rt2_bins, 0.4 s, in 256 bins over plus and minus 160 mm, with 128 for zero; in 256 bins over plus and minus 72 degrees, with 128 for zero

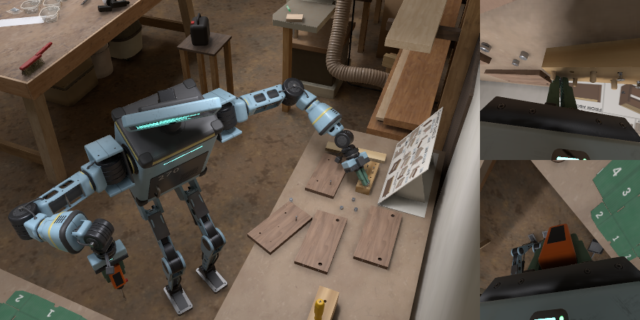R 405 -416 1005, 1 0 -100, 0 -100 0, 42. L 499 670 832, 72 0 -70, -1 100 0, 5. Base. Camera 1405 -534 2312, -62 39 -68, 57 82 -5

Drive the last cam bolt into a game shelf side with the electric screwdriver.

0 128 128 128 128 128 128 181 130 124 129 129 128 126 255 128 128 128
